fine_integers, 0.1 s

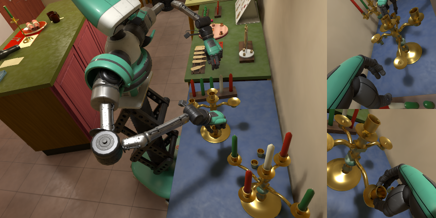R 427 -213 202, 1 2 -100, 70 71 2, 23, tips 15 28 124, 23 66 125, 6 66 125, -10 40 60, -21 40 54. L 398 166 274, 0 1 -100, -49 87 1, 42, tips 16 -18 124, 23 -75 125, 6 -75 125, -10 -40 66, -21 -39 60. Base. Camera 503 -862 1022, -29 65 -70, 96 20 -22
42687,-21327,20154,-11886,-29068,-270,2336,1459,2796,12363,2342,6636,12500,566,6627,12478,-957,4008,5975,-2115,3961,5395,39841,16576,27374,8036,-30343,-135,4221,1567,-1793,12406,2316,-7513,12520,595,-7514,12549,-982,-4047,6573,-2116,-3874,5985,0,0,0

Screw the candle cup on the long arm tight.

42610,-21337,20123,-17461,-26142,-267,839,1654,3943,12062,2263,6084,12374,558,5997,12277,-958,4107,5742,-2106,4043,5251,39834,16583,27383,8023,-30360,-144,4216,1567,-1771,12403,2308,-7563,12516,599,-7509,12552,-987,-4057,6526,-2088,-3866,5990,-3,-2,-1
